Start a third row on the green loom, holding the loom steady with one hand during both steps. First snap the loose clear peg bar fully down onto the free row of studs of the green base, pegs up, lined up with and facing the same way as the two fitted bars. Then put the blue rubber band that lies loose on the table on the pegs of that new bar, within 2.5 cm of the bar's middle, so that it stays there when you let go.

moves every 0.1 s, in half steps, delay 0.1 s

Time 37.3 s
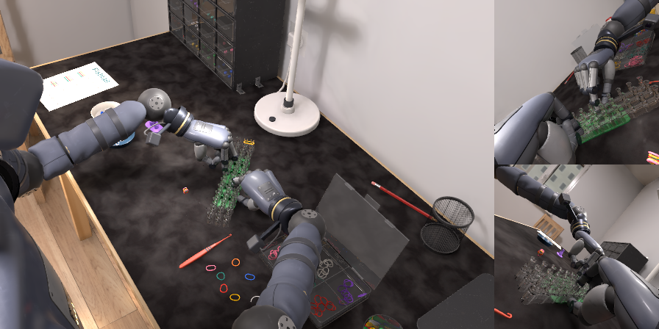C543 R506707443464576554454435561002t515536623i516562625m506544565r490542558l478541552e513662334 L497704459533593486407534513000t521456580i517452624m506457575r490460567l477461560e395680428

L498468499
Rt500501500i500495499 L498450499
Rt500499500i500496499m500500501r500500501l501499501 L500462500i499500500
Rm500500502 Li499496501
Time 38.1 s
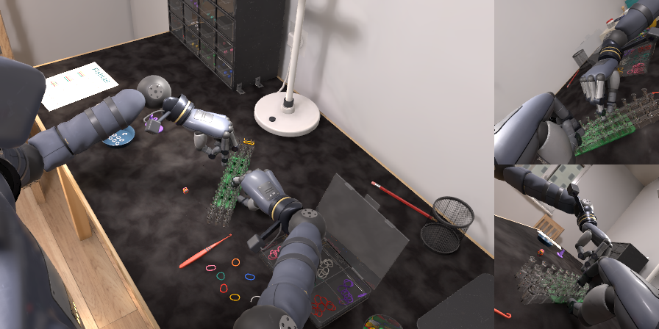C543 R505707443464576554454435561003t515535623i515562625m507544566r490542559l479541553e513662333 L497697458531594486406533513000t521456580i518453624m506457575r490460567l477461560e395678431

Rt501505499i502490497m500501498r500501498l500501499
Rl500501498 L502502501
Rm500500498
hold
Rr499500499
hold
Rt500502500i500495499 L504494506498502504500
Rt500499500i500499500r501500500 L510484516496504509500
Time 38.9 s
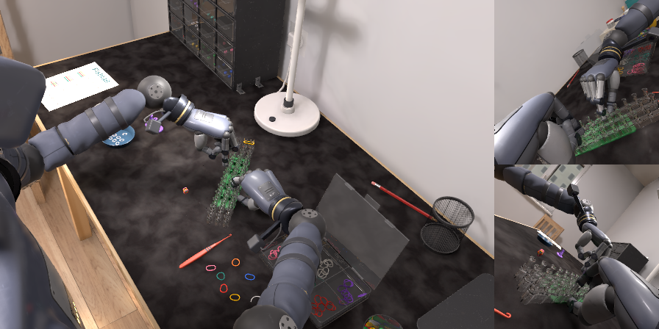C543 R506707443464576554454435561002t515536623i516562625m507545563r490543556l478542551e513662333 L497697459531594486406533513000t521456580i518453624m506457575r490460567l477461560e395678431

R501500498t500498500i500501500 L517480528496506513500
R501486498t500497500i500502500 L521486535495508515500
R502468496 L521492539495508515500
R503448495t500498500m500500501r500500501l500500501e537488474 L522496537495508515500
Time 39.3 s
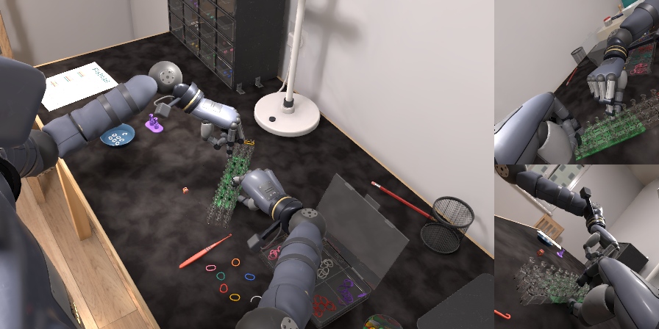C543 R506706443464577554454436561005t515534623i516563625m507545563r491543556l478542551e514663332 L500694464522596482405525516000t521456580i518453624m506457575r490460567l477461560e403673437

R505446485497496496500t500497500m500499503r500499502 L522498537495506515500
R502458472490488489500t500496501i500501500m500499506r499499502l500498504 L524500538497506516500
R502470463486482482500t501496501i500501500m500498505r499498506l500499503 L523504540498506514500
R501472461485478480500t500497501i499501500m500500506r500499504l501498505 L521504539496508513500
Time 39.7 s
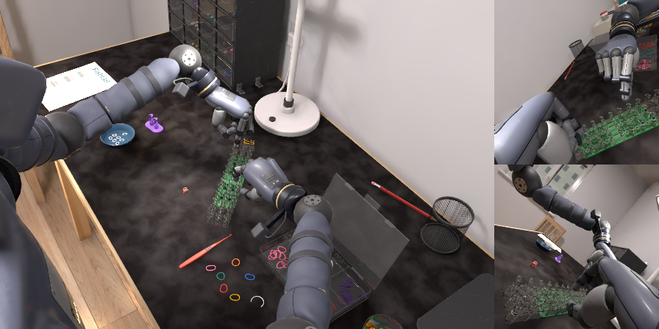C543 R506696439465580550449440561009t515531623i516565625m507544566r491542558l478541552e523659327 L504693472510597477403515520000t521456580i518453624m506457575r490460567l477461560e417665442

R502480468488482483500t500498501m500500505l500500503 L517504528497506512500
R501490485493492492500i500501500m500501504r500500502l500500503
R500498496t500499500l500500502
Rm499501502r500500502 L497500501
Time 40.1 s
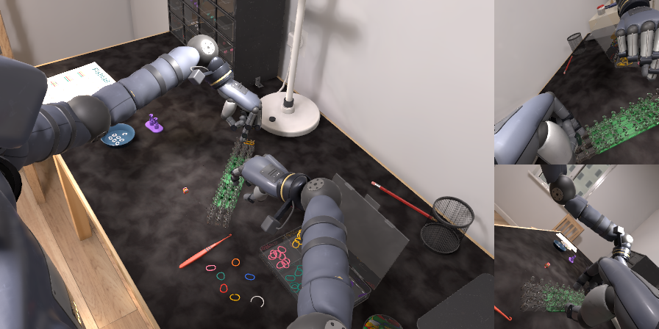C543 R507692433470587539436451559012t515528625i515566625m507543572r490541562l478540557e529652325 L508694478501597475403508524000t521456580i518453624m506457575r490460567l477461560e428657444

Rr500500502
Rt500498500i499502501m500500501
Rt500491502i499511503
Rt500477502i499525502
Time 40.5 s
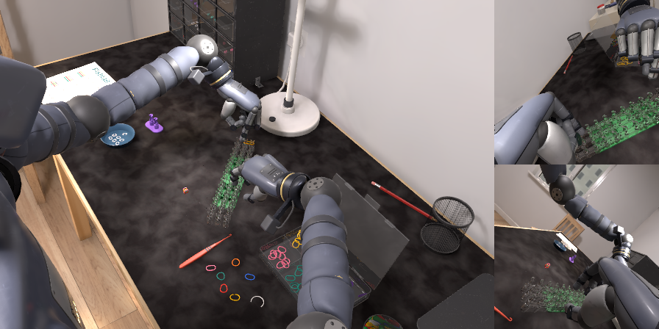C543 R507692433470587539436451560014t515527624i515568625m506544574r490540565l478540559e529652325 L507694478502597475403508524000t521456580i518453624m506457575r490460567l477461560e428657444

Rt500468499i500531498r500500501l501500501
Rt501471497i501525496
hold
Rt500492498
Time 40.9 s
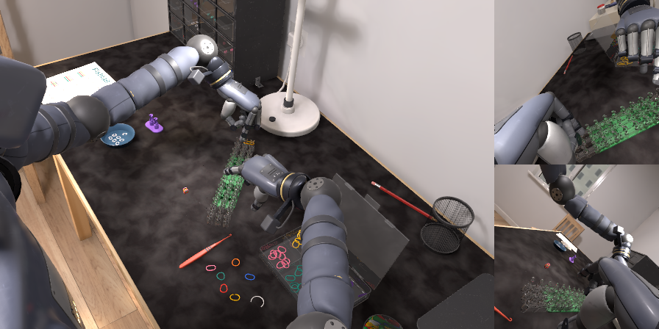C543 R507692433470587539436451560061t515496625i515600625m506544574r490540566l479539559e529652325 L507694478502597475403508524000t521456580i518453624m506457575r490460567l477461560e428657444

hold
Ri500501500
Lt500500502i499496501
Lt499502518i497482504
Lt497519538i497462504
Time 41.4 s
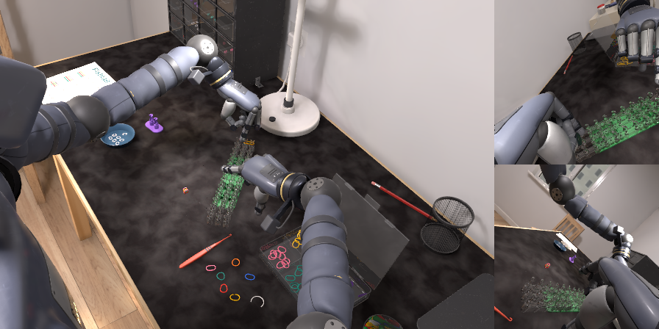C543 R507692433470587539436451560071t515488623i515605624m506544574r490540566l479540559e529652325 L507694478502597475403508524000t521456581i518453624m506457575r490460567l477461560e428657444

Lt495542540i498450499l501500500
Lt496552524i500459496
Lt498537506
Lt499518498
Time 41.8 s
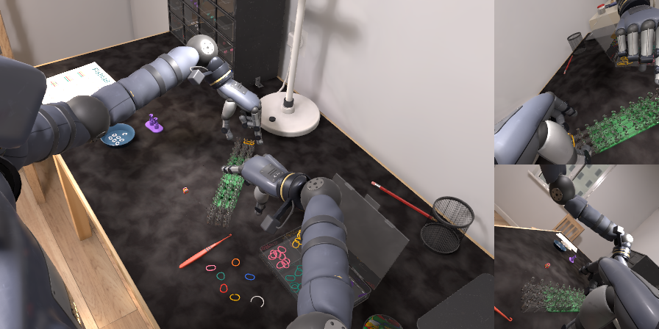C543 R507692433470587539436451560071t515488623i515604624m506544574r490540566l479540559e529652325 L507694478502597475403508524048t516494625i515404627m506457575r490460567l478461560e428657444

Lt499506498i500497499
hold
hold
hold
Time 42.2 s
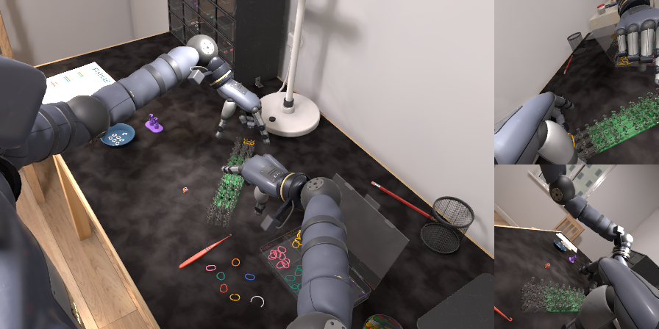C543 R507692433470587539436451560071t515488623i515604624m506544574r490540566l479540559e529652325 L507694478502597475403508524071t515512623i515394623m506457575r490460567l478461560e428657444

hold
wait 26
R502500481496494494500t500506502i500498501 L500510500t500494502i500506502
R505502462494490490500t500515501i500489501 L500522500t500484502i500517502
R506500454492488489500t500515500i500488501e528478474 L501528498t500484501i500517501
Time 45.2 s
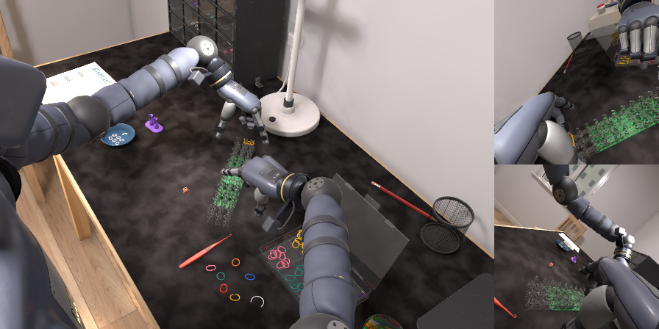C543 R507692430471588537433454559067t515491624i515603625m506544574r490540566l479540559e530651324 L507696478502597475403508524067t515509624i515398625m506457575r490460567l478461560e428657444

R505502453490488489500t500510498i500488496 L501526498i500511500
R504502455491488487500t500507493i500489488 L500526500t500492499
R504502455493488488500t501511487i501488483 L500526500i500504500
R506504456492488489500t501510485i501490487 L500526500t500495500i500504500m500500499r500500499l501500499
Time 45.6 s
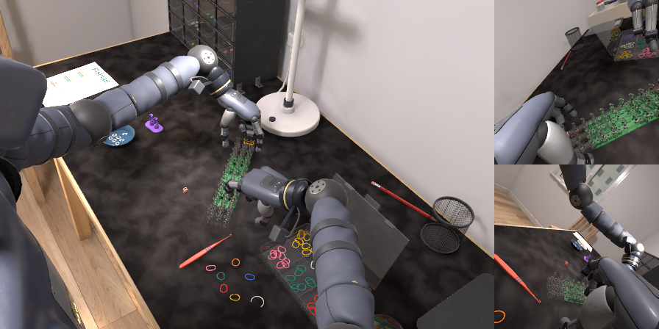C543 R508693420477593529425464555041t515507620i515583617m506544574r490540566l479540559e536647318 L507702478502597475403508524043t515493624i515413626m506457575r490460567l478461560e429659443

R506504456490488489500t501511489i501490494 L500524500t501491500i501510500m500500497r500500497l501500498
R504506455490488489500t500508495i500497499 L500520500t500495500i500505500m501500500r500500499l501500500
R504506455490490489500t499503498i500498499m500500499r500500499l500500499 L498516499i500505500m500500501r500500501
R504506455490488489500t500502499i500496500m499500500r500499500l500499500e515478483 L500508500t500497500i500504500l500500501
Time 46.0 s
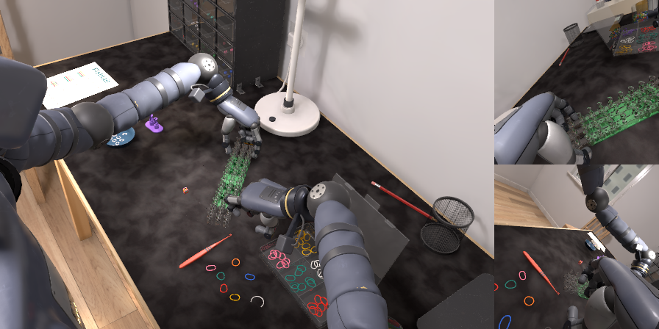C543 R510695409483597520417475550023t516520607i516574608m506544574r490541566l479540559e540643312 L507707478502597475403508524032t515486624i515421626m506457574r490460565l479461559e430660442

R506508456492488489500t501502500e514476485 L500502500i500503500
R505510458492488489500t501503500m500500501r500500501e512482484 Lt500499500i500503500
R503512457491488487500 Lt500492499i500509498m500500498r500500498l500499498
R503516457490488489500t500502499i501497499m501500500r500501500 Lt501485498i501516497m500500497r500500497l501500497
